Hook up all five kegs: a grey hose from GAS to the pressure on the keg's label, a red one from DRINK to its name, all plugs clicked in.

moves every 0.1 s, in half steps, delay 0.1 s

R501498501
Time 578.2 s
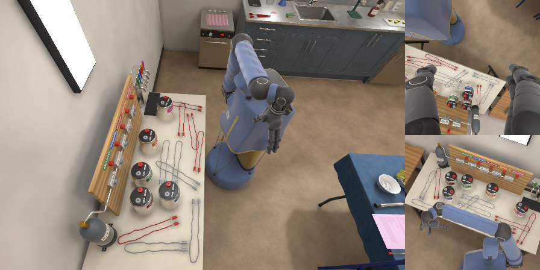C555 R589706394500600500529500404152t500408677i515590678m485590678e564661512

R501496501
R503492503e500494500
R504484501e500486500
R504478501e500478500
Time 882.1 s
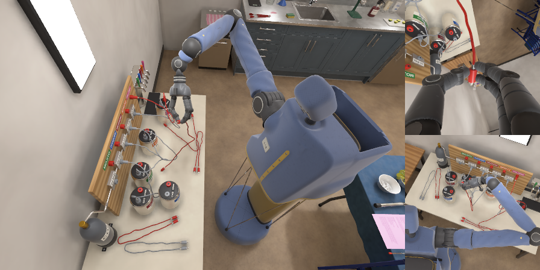C555 R485706416504572430589466470009t500483676i515513678m485517678e556651560

R505434479497506500500
R505440482499506499500
R504448485499506499500
R504454490
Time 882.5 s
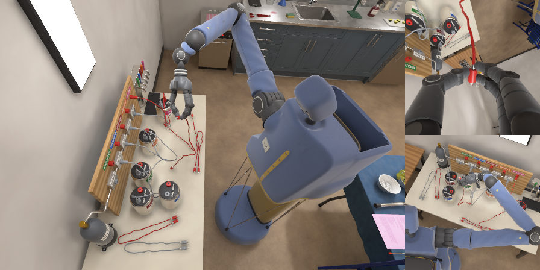C555 R485692410500571430587465465009t500483676i515513678m485517678e558642557

R504466493499502501500
R503482497
R503494497
hold
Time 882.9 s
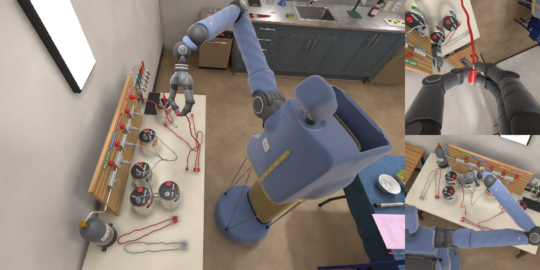C555 R485684409498571429586465463009t500483676i515513678m485517678e560639556

hold
hold
hold
hold
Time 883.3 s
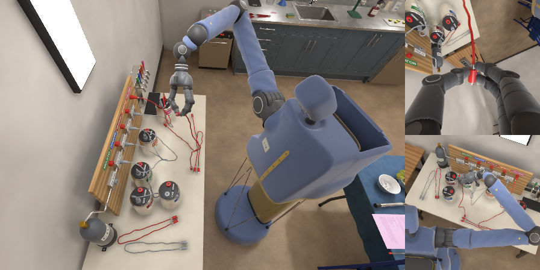C555 R485684409498571429586465463009t500483676i515513678m485517678e560639556

R506498497
hold
hold
hold
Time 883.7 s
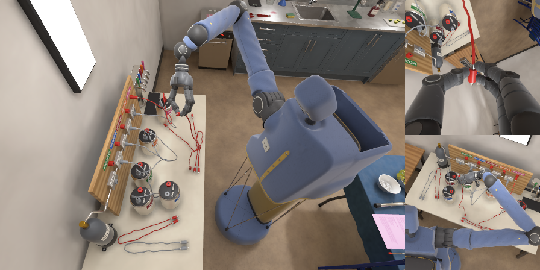C555 R486684409498571429586465463009t500483676i515513678m485517678e560639556

hold
hold
hold
hold
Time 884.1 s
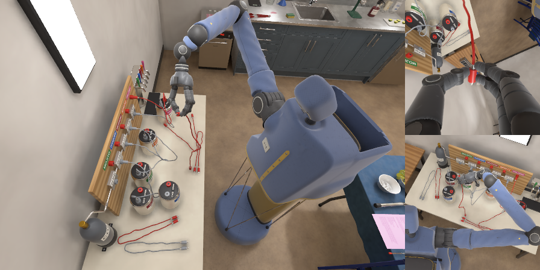C555 R486684409498571429586465463009t500483676i515513678m485517678e560639556

hold
hold
hold
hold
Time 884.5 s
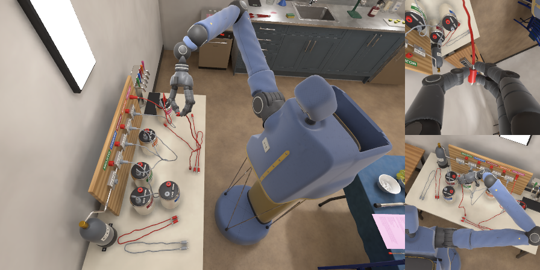C555 R486684409498571429586465463009t500483676i515513678m485517678e560639556

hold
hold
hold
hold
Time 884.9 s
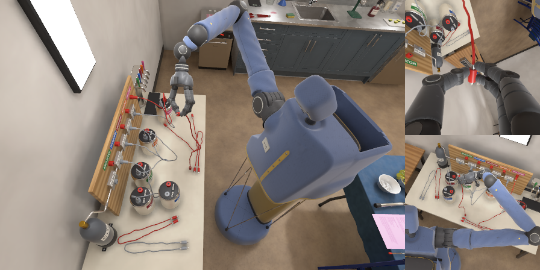C555 R486684409498571429586465463009t500483676i515513678m485517678e560639556

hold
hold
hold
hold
